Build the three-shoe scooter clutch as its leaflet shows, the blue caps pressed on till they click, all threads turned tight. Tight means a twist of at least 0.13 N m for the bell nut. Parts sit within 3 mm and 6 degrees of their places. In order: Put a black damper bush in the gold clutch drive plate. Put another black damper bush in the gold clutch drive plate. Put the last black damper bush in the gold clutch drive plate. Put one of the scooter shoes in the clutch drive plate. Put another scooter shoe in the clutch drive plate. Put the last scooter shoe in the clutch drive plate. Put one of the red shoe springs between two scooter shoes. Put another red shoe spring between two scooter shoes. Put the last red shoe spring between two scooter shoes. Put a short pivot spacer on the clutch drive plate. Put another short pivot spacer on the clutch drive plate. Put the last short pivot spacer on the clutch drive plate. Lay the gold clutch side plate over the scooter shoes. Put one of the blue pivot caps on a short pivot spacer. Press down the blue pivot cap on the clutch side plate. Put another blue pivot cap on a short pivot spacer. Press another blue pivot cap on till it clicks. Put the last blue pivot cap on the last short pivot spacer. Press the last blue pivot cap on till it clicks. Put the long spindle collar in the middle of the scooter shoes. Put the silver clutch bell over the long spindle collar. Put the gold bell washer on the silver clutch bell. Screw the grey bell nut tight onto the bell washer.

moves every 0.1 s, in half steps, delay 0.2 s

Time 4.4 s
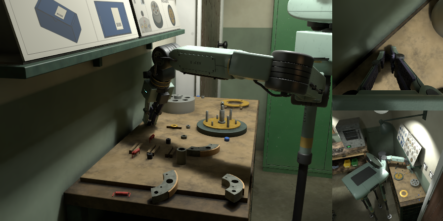C515 R484584537475588540585500553013e569533455

hold
R517496493
R537490487
R560482480
R574480477
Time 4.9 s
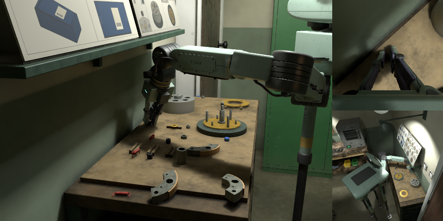C515 R486584536475588540584500554013e572532453

R584478470
R591478466
R595478465
R597480465
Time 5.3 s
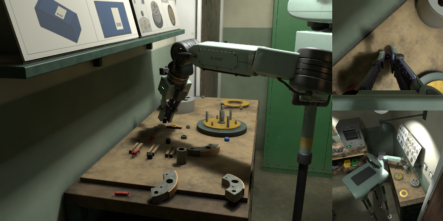C515 R502579531474588539584501554013e589531447

R595480465
R591482466
R576484471
R562488478e568510499
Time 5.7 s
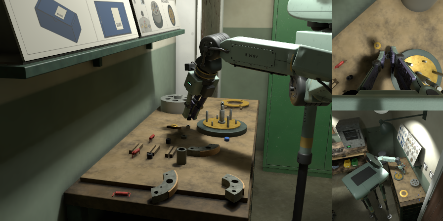C515 R522575523474588539584501554013e610533443

R541494485
R527498490
R515500493
R506504496
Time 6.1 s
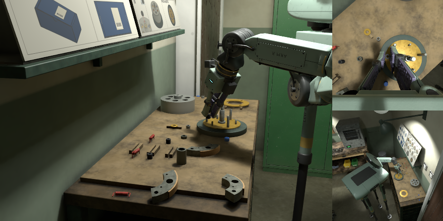C515 R533573519475588540584500554013e621535443

R502506498
R502506500
hold
R500500500
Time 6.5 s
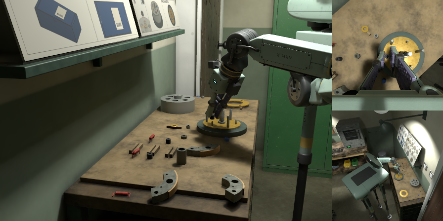C515 R535574518475588540585500553013e622536442

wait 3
R500502500
R500504498
R500506498
R500508498
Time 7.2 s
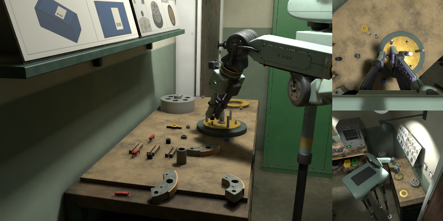C515 R535574518475588540585500553013e623536442

R500514500
R500518500
R500518500
R500512500
